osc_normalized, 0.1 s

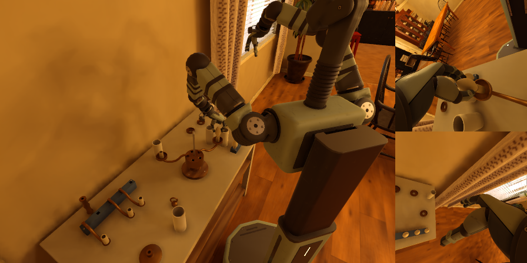R 555 -12 1331, 0 0 -100, 100 0 0, 81, tips 13 -11 103, 20 89 104, 5 90 105, -9 34 55. L 428 197 969, 0 1 -100, 18 98 1, 29, tips 17 -19 105, 20 -62 106, 5 -58 105, -8 -36 47. Base. Camera -432 515 1642, 78 -18 -60, -25 -97 -2

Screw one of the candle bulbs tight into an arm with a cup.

[0.000, 0.000, 0.000, 0.000, 0.000, 0.000, -1.00, 0.000, 0.000, 0.000, 0.000, 0.000, 0.000, 0.000, 0.000, 0.000, 0.000, 0.000, 0.000, 0.001, -0.001, 0.092, 0.000, 0.000, 0.000, -0.02, -0.013, 0.020, 0.000, 0.000, -0.020, 0.000, 0.000, -0.028, 0.000, 0.000, 0.007, 0.019, 0.000, 0.000, 0.000]
